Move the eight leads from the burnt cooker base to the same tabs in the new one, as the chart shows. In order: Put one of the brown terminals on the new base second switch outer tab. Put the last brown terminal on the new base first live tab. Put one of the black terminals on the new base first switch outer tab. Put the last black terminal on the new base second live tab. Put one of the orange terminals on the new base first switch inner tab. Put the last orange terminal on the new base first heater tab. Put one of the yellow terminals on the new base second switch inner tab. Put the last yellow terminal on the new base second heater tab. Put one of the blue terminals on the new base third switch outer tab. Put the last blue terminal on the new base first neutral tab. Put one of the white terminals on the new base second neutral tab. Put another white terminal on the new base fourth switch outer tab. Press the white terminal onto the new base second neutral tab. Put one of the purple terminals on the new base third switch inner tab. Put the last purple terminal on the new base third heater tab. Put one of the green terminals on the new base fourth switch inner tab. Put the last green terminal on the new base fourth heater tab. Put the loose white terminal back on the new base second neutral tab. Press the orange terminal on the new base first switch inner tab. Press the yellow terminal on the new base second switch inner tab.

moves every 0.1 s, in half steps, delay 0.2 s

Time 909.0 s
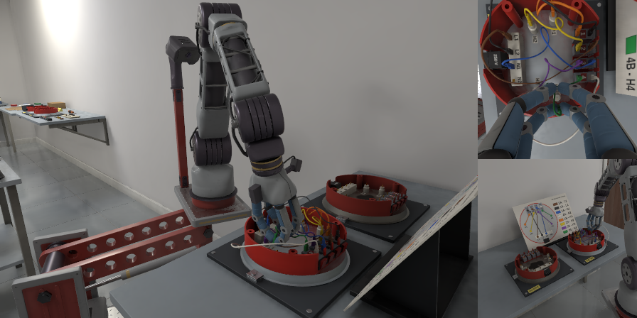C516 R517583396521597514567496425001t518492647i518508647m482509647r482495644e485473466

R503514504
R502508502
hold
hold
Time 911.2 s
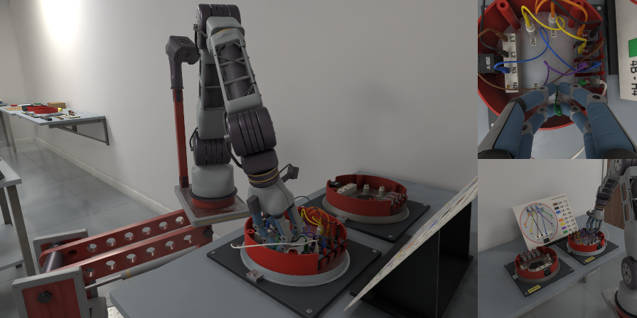C516 R518587397525596515566495425002t518492647i518509647m482509647r482495644e485474464

R502526502
R502524502
hold
hold
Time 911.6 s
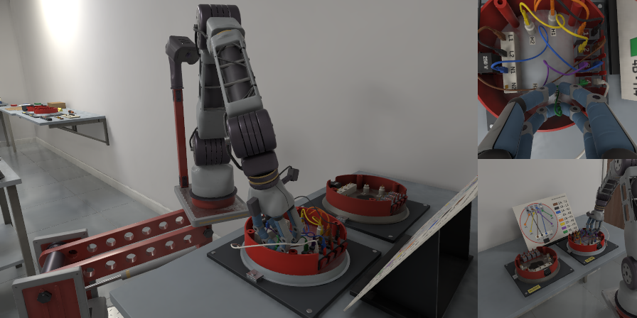C516 R518588397525596514566494425002t518492647i518509647m482509646r482495644e485474464

R500514502
R500506500
R500504500
R500504500502500500500
hold
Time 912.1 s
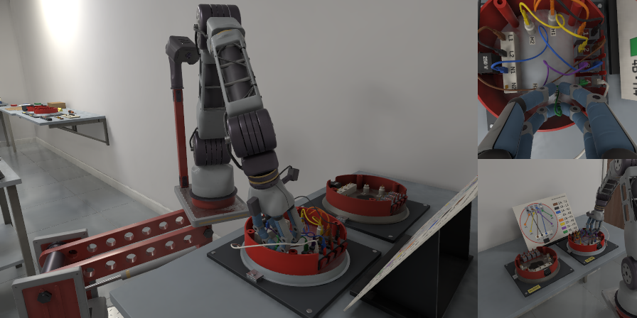C516 R518588397525596515566494425002t518492647i518509647m482509646r482495644e485474464

hold
R502502498
R501498496
R501498496
R501500496
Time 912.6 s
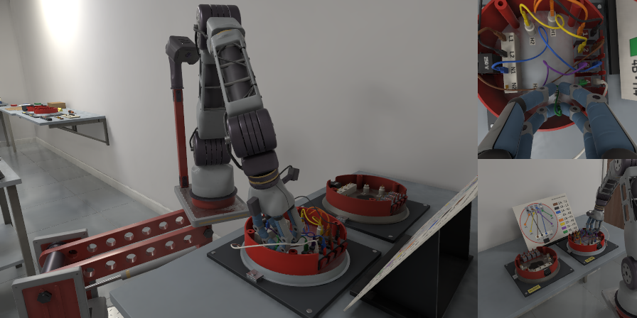C516 R518588397525596516566495425002t518492647i518509647m482509646r482495644e485474463

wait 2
Rm500475485r500519489
Rm500512500r500485503
Rm500511499r500485502
Rm500512499r500484502
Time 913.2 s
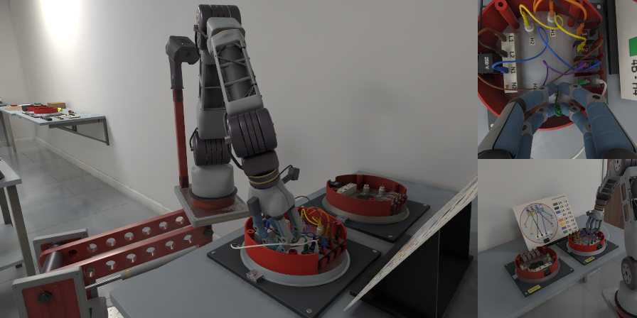C516 R518587396525596516566495425001t518492647i518509647m482509646r482492645e485474463

Rm500515501r500493501
Rm500515504r500504500
Rm500510505r500509499
Rm500501504r500509499
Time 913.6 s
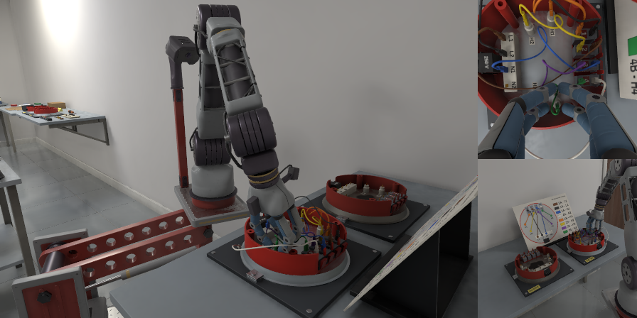C516 R518587396525596515566495425001t518492647i518508647m482516644r482480647e485474463

Rm500495503
Rm500492502
Rm500492502
Rm500494500
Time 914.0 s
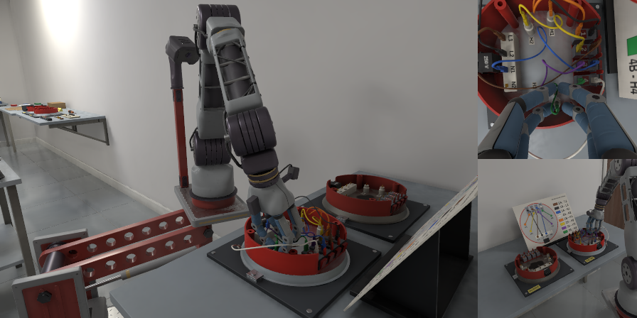C516 R518587396525596515566494425001t518492647i518508647m482512648r482488646e485474463

Rm500500499
Rm500506498
R500498500498500500500m500511499r500501500
R500494502494500503500m500511498
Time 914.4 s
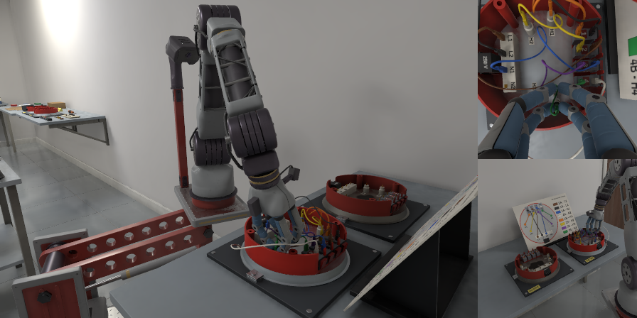C516 R518587396525596515566495425001t518492647i518508647m482509648r482488646e485474463

R500494502492500503500m500511498
Rm500508498
Rm500504501
R502500500m500498503
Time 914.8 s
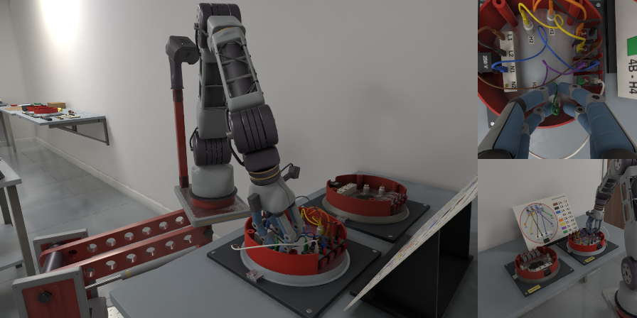C516 R518586396524596512566493425000t518492647i518508647m482519644r482489646e485473465

R500500500m500489502
Rm500489502
Rm500490501
Rm500499500r500499500
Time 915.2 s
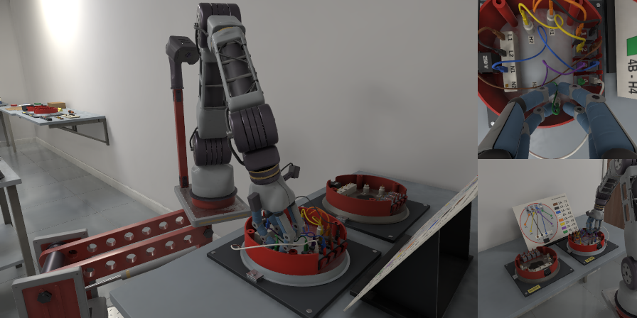C516 R518586396524596512566493425000t518492647i518508647m482512647r482489646e485473466

Rm500504499
Rm500510498
Rm500507499
Rm500503500
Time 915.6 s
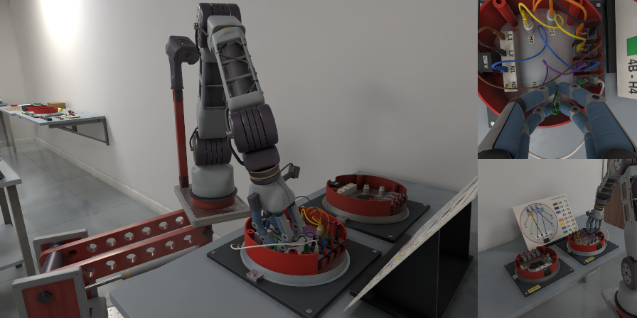C516 R518586396524596512566493425000t518492647i518508647m482513646r482488646e485473465

Rm500499501r500499501
hold
hold
Rm500499500
Rm500493500r500505500
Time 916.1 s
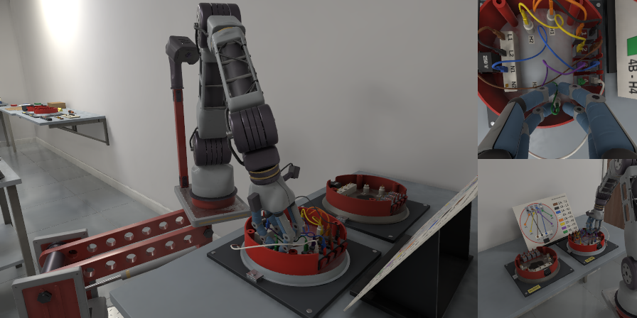C516 R518586396524596512566493425000t518492647i518508647m482515647r482487647e485473465

hold
hold
hold
Rm500496499r500504499
Rm500494498r500506498
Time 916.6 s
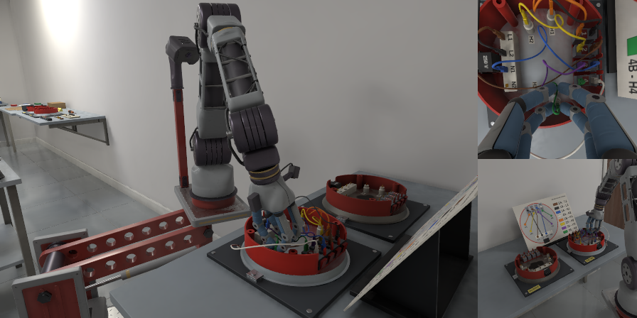C516 R518586396524596512566493425000t518492647i518508647m482510647r482490647e485473465

Rm500492497r500507497
Rm500491496r500508497
Rm500490495r500509496
Rr500510496
hold
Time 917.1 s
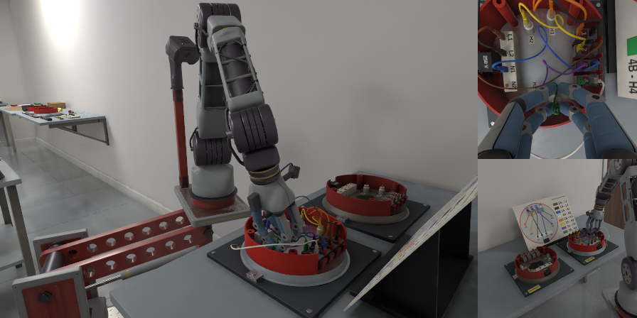C516 R518586396524596512566493425000t518492647i518508647m482509647r482491647e485473465

hold
Rt500503500i500496500m500499500r500501500
Rt500505500i500494500m500499500
Rt500505500m500499500
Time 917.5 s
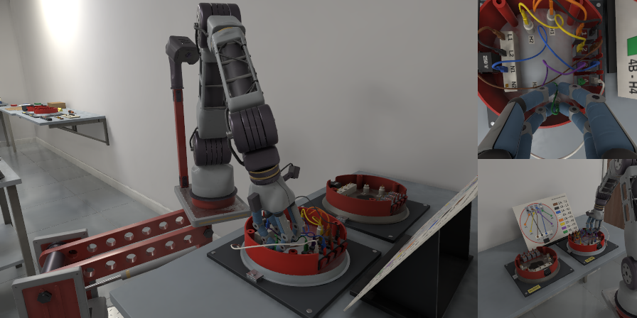C516 R518586396524596512566493425000t518492647i518508647m482509647r482491647e485473465

Rt500506500i500493499m500499500r500502499
Rt500507497i500489495m500491497r500511496
Rt501521488i500469481m500471484r500530483
Rt501534474i500452459m500454463r500547463
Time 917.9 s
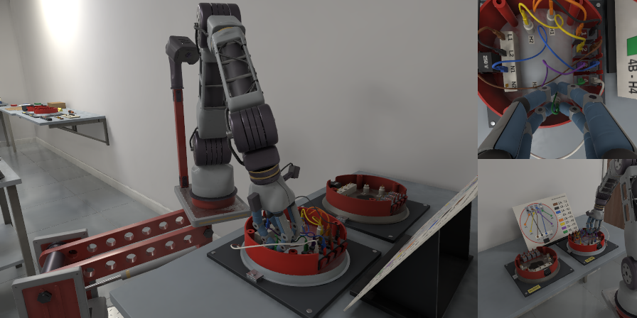C516 R518586396524596512566493425000t518495648i518507649m482509647r482490647e485473465

Rt500541464i500445441m500447446r500554445
hold
Rt500539466m500448447r500554446
hold
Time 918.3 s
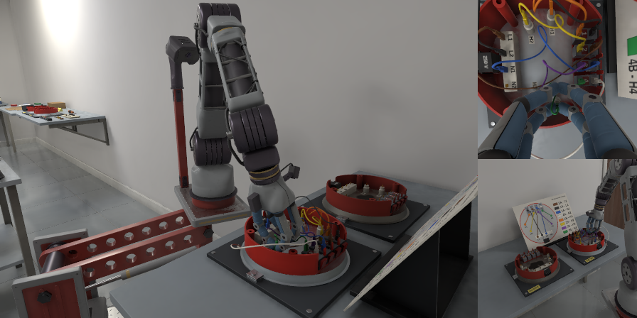C516 R518587396524596512566493425000t518498645i518506648m482506646r482492647e485473465

Rm500448448
Rt500538467r500554446
Rt500533474i500448450
Rt500496500i500479487
Rt500493501i500501499
hold
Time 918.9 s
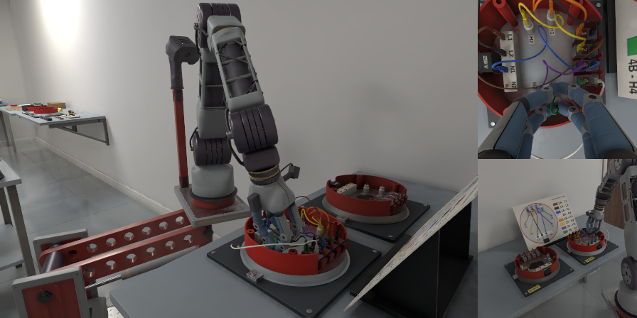C516 R518587396524596512566493425000t518497646i518506648m482506646r482492647e485473465

hold
Ri500502500
hold
hold
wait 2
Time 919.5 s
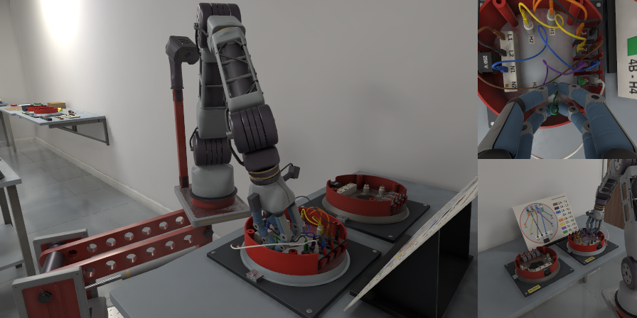C516 R518587396524596512566493425000t518491646i518507646m482506646r482492647e485473465

R502508500
R502518500
R502524500
R502528502
hold
R502522502
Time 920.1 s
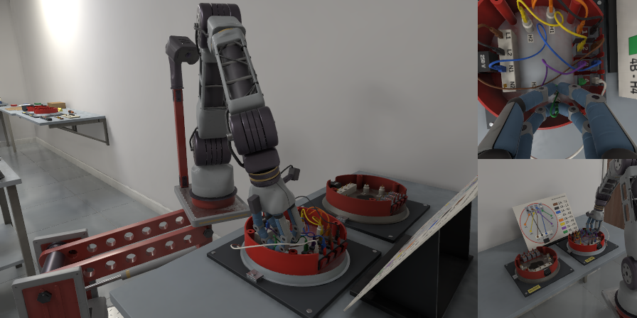C516 R518588396523597511566493425000t518491646i518508647m482506645r482492646e485473465

hold
hold
R502508500
R502496500
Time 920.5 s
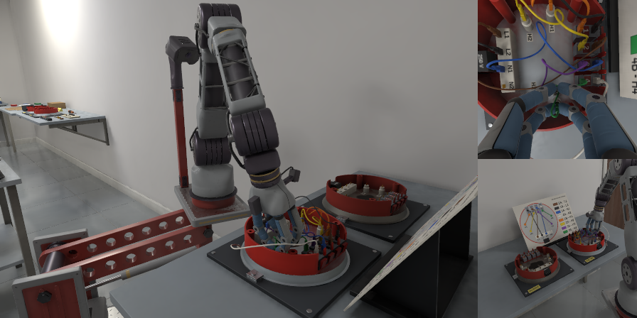C516 R518588396523597511566493425000t518491646i518508647m482506645r482492645e485473465

R500496500
R500498500
hold
hold
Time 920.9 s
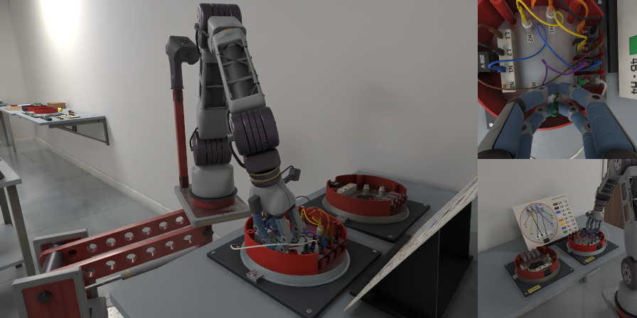C516 R518588396523597512566493425000t518491646i518508647m482506645r482492646e485473465

Rm500476486r500528483
Rm500516502r500489499
hold
Rm500515501r500489498
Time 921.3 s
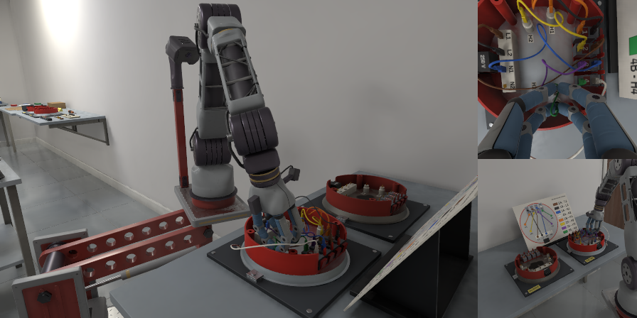C516 R518588396524596512566493425000t518491646i518508647m482508646r482491646e485473465

Rm500515502r500492500
Rm500511503r500500501
Rm500507504r500504502
Rm500500503
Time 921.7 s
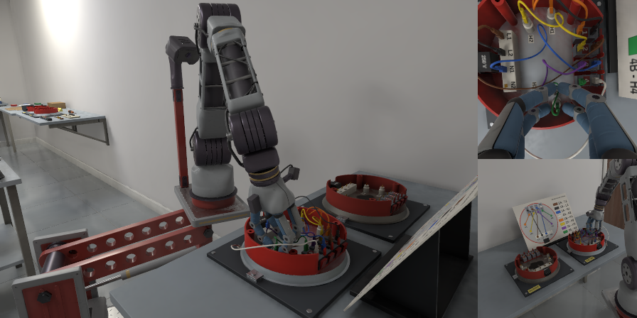C516 R518587396524596511566493425000t518492646i518508647m482516646r482480645e485473465

Rm500495503
Rm500493501r500502500
Rm500491499
Rm500492497
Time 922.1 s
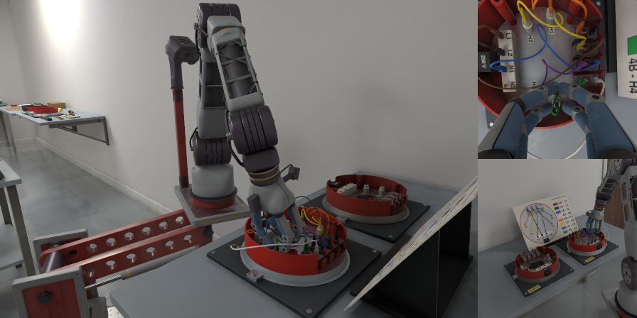C516 R518587396524596511566492425000t518492646i518508647m482513649r482485646e485473465

Rm500499497
R498498498m500504497
R493494497m500510498
R491490497m500510498
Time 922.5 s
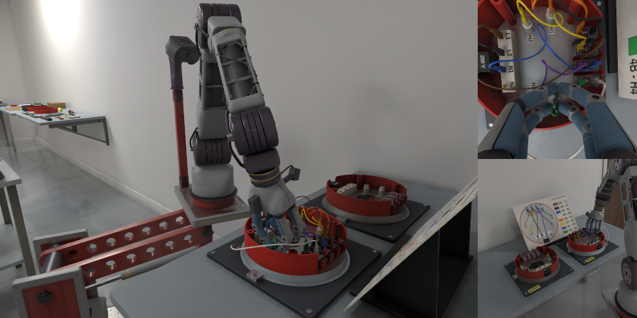C516 R518587396524596512566493425000t518492646i518508647m482509646r482485646e485473465

R493488497m500504500
R495484495m500498501
R495482497
R496480499
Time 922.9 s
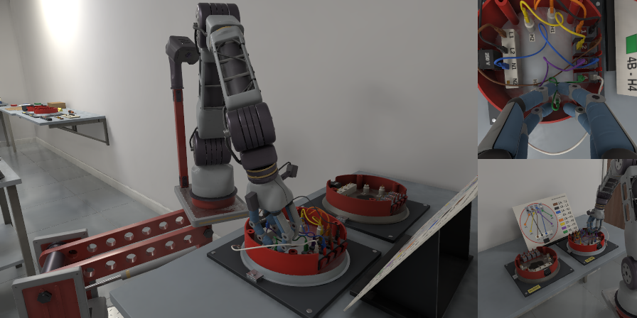C516 R517585395524596512566493425000t518492646i518508647m482516646r482485646e484473466

R498474498
R498462500m500499500
R497448505
R497440507
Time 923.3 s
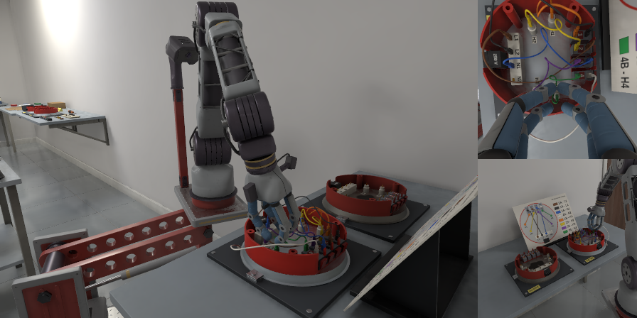C516 R516578395524596512566493425000t518492646i518508647m482514646r482485646e483471468

R497442507
R499462504
R500486502
hold
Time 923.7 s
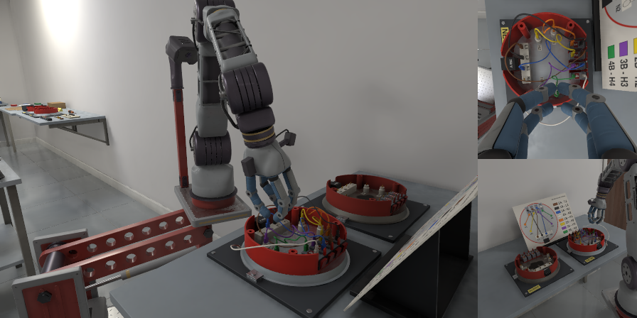C516 R515567396524597511566493425000t518492646i518508647m482513646r482485646e482468474

R500500500
R498500500
R483500507501494504500
R464502516499486508500
R446504526500478512500
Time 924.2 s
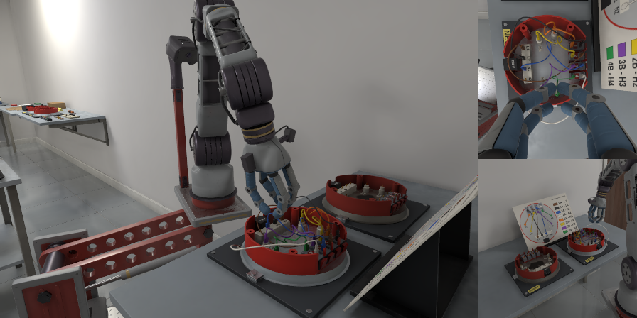C516 R514567397522597512567494426000t518492646i518508647m482513646r482485646e482468474

R431506532500470514500
R425512533498466513500
R426522531498466511500
R433534524497468509500
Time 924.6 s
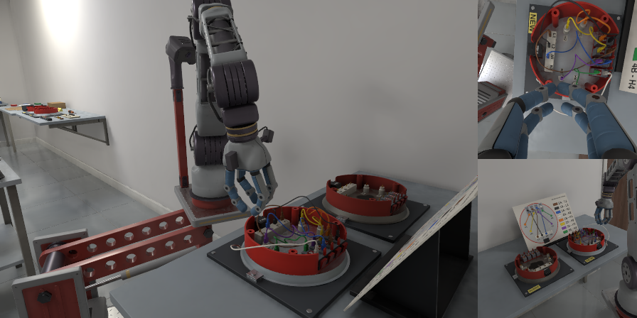C516 R499568403511598515581499442000t518492646i518508647m482513646r482485646e479466479

R440542519497472505500
R456552514498480502500
R469556509498488502500
R483552505
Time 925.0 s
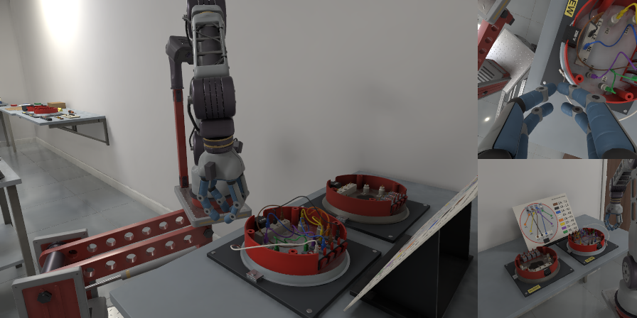C516 R486578408504599514592502460000t518492646i518508647m482513646r482485646e476466479

R490542502
R494528501
R498508500500500500500
R500500500
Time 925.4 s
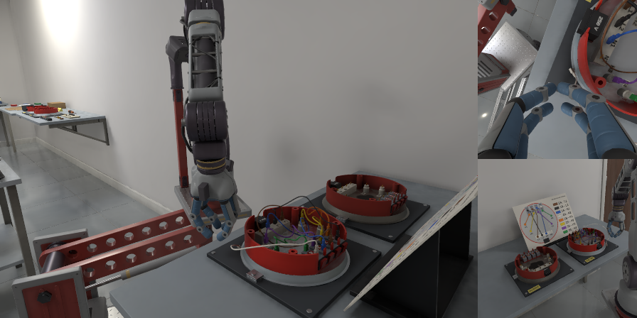C516 R483587408504599514592502462000t518492646i518508647m482513646r482485646e475468475

hold
hold
R502500500501496494500
R504500499502492486500
R504500499502490477500
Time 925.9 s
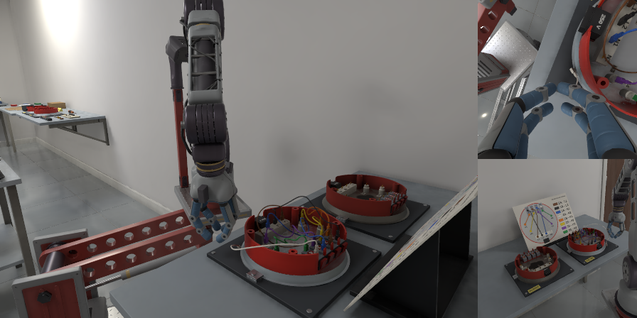C516 R484587408505599514593500463000t518492646i518508647m482513646r482485646e475468475

R504500499501486473500
R504502499501484471500
R504502499501484469500
R504502499503486469500
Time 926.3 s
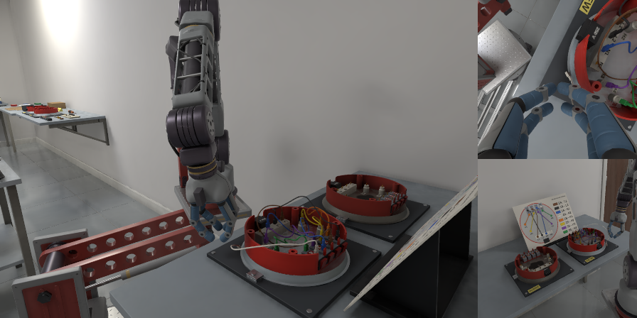C516 R485587408522596517595483472000t518492646i518508647m482513646r482485646e472469473

R506502499503486471500
R506504499503484471500
R504504499501484471500
R506508499502486475500
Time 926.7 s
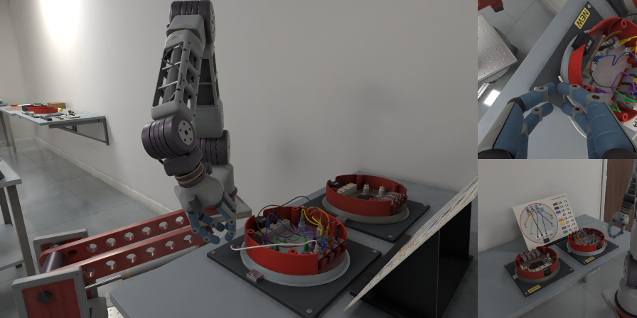C516 R487587408541589522591463483000t518492646i518508647m482513646r482485646e468471467

R509510503502490479500
R511514504502494487500
R511516504
R509512503
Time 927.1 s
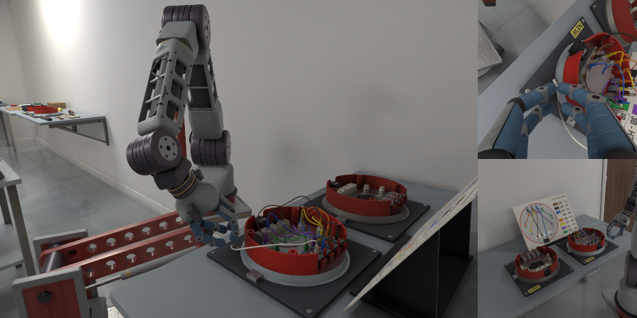C516 R489589409551581527586450489000t518492646i518508647m482513646r482485646e465475462

R502504502
hold
hold
R502506502
R507510505
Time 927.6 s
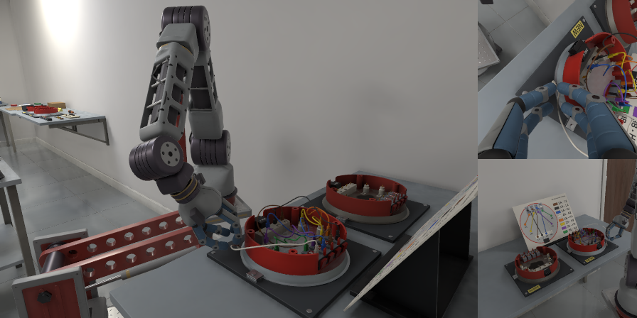C516 R490591409551581527586449489000t518492646i518508647m482513646r482485646e465475461

R509512505
R507510503
R504506501
hold
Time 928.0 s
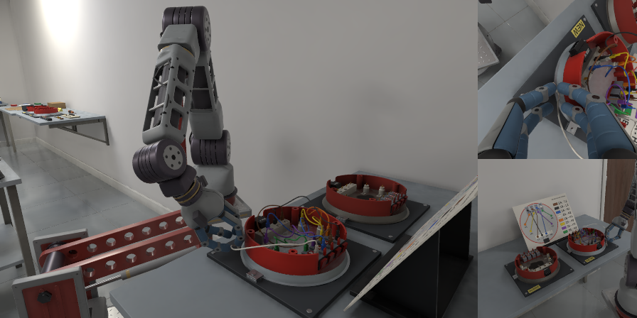C516 R491593410551581527586449489000t518492646i518508647m482513646r482485646e466476460

hold
hold
Rm500493499r500509499
hold
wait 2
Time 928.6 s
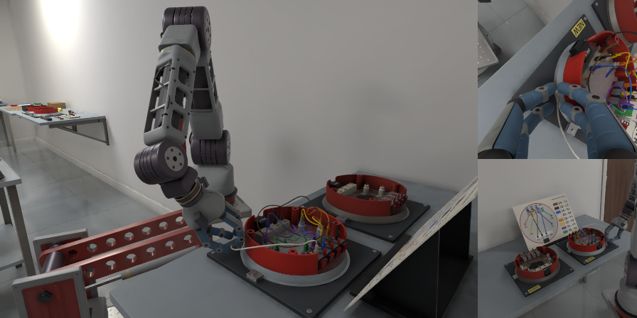C516 R491593410551581527586449489000t518492646i518508647m482509646r482491646e466476460

hold
hold
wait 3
Rm500494497r500506497
hold
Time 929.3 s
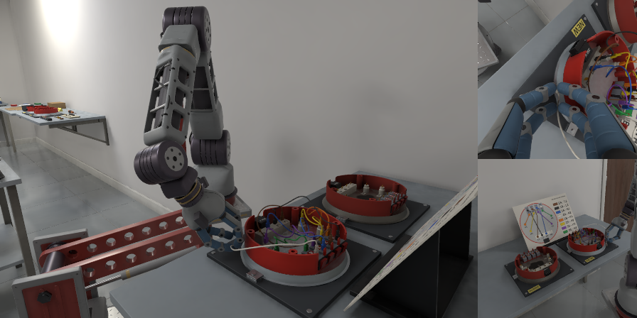C516 R491593410551581527586449489000t518492646i518508647m482508646r482492646e466476460

hold
hold
hold
hold
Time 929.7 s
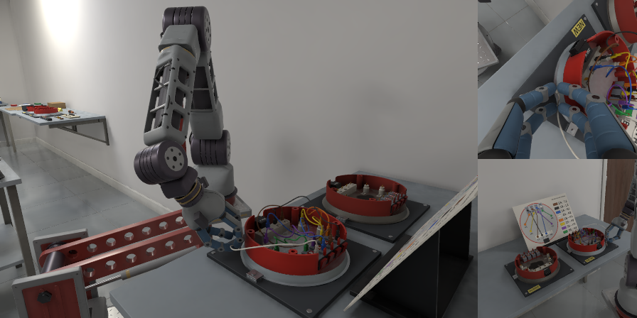C516 R491593410551581527586449489000t518492646i518508647m482508646r482492646e466476460

hold
hold
hold
Rm500503501r500495501
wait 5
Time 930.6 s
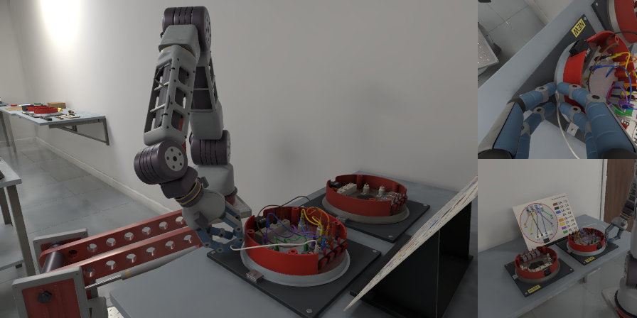C516 R491593410551581527586449489000t518492646i518508647m482511646r482487647e466476460

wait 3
R502504500
R502506500
R502504500
hold
hold
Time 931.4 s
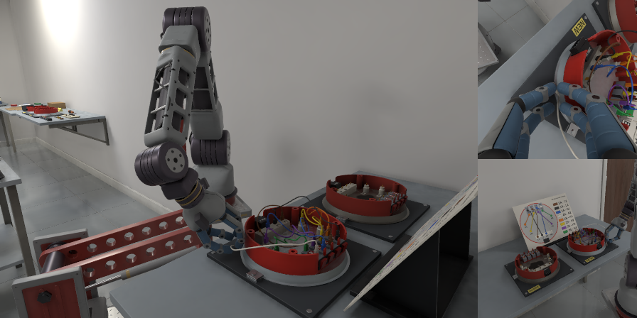C516 R492594410551581527586449489000t518492646i518508647m482511646r482487647e466476460

hold
Rm500495499r500506499
hold
Rr500506499
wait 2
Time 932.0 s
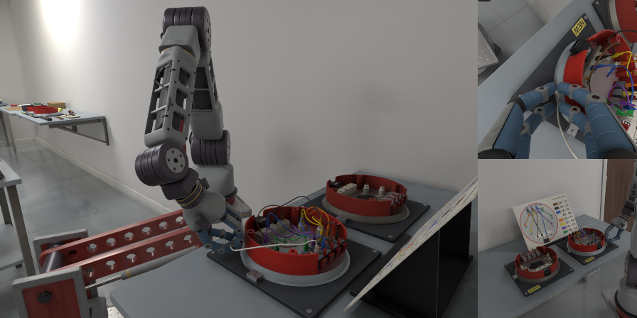C516 R492594410551581527586449489000t518492646i518508647m482507646r482492646e466476460

hold
hold
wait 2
R496498499
R489496498
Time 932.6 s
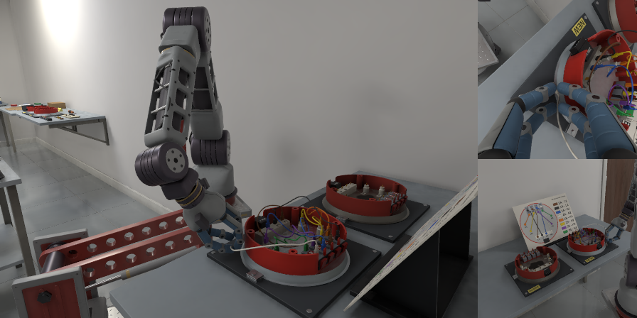C516 R492594410551581527586449489000t518492646i518508647m482507646r482492646e466476460

R483494495500498500500
R478494490500494500500
R473496486500488500500
R473498486500486500500
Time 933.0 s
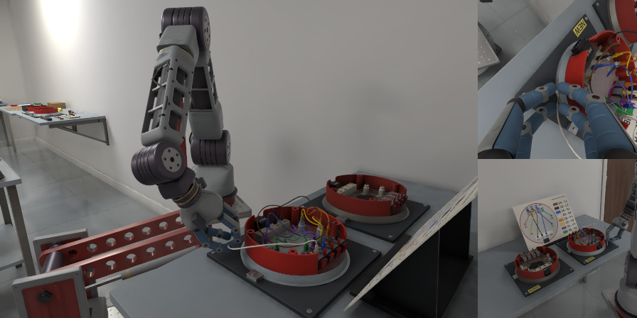C516 R489593409551581528586449490000t518492646i518508647m482507646r482492646e465476459

R475500484500484500500
R479504485500486500500
R484506489500488500500
R486504490500490500500
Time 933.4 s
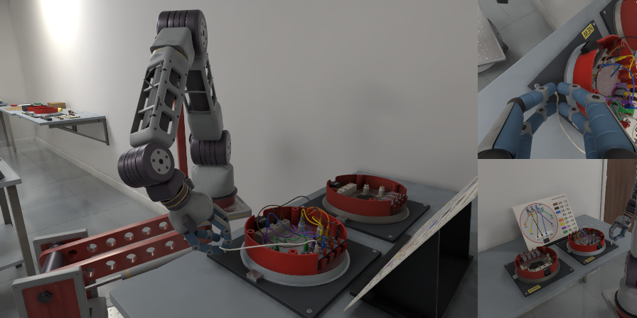C516 R483593406548581533586449499000t518492646i518508647m482507646r482492646e463480455

R493502493
hold
hold
hold
